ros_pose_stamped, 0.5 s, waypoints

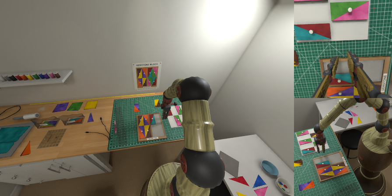R 555 -168 76, -1 1 -100, -99 16 1, 28. Base. Camera 57 165 863, 69 -22 -69, -30 -95 0
pose: {position: {x: 0.5547, y: -0.1683, z: 0.0765}, orientation: {x: 0.647, y: -0.763, z: -0.006, w: 0.001}}
gripper: {position: 0.0281}
base: {forward: 0.0000, left: 0.0000, turn_left: 0.000}

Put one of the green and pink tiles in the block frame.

pose: {position: {x: 0.5050, y: -0.3069, z: 0.0596}, orientation: {x: 0.647, y: -0.763, z: -0.003, w: 0.004}}
base: {forward: -0.0001, left: 0.0000, turn_left: 0.000}
